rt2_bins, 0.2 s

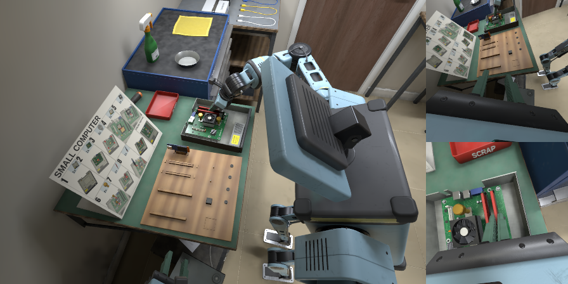R 530 -389 52, 51 -3 -86, -6 -100 0, 5. L 475 320 246, 15 -80 -58, -87 17 -46, 36. Base. Camera 366 412 911, 11 -57 -81, -98 -20 0

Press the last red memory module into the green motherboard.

0 129 128 134 128 124 127 255 128 128 128 128 128 128 172 128 128 128
